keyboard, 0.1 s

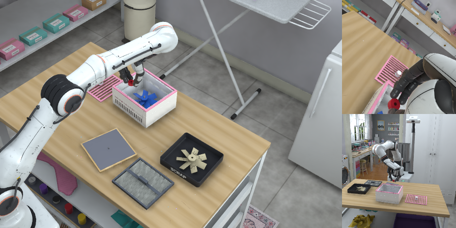R -90 1153 1306, 0 100 -1, -76 1 65, 18, tips 21 46 176, 33 86 178, 9 84 178, -14 61 79, -31 59 72. Base. Camera 1318, 4 71 70, 100 -6 0

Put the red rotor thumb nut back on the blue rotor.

> d10 f6 w6 q1 x15
